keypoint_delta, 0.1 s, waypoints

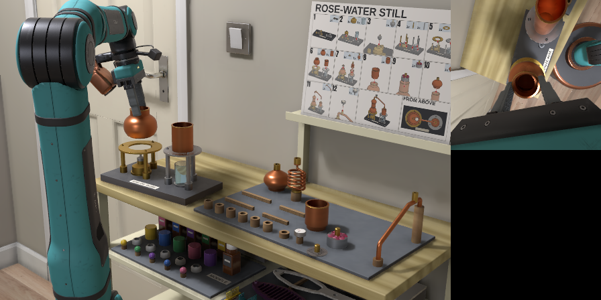R -225 399 1658, 21 98 -3, -12 0 -99, 50. Camera 598, 0 29 96, 100 0 0

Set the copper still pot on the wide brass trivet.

R499521501495500491498501513
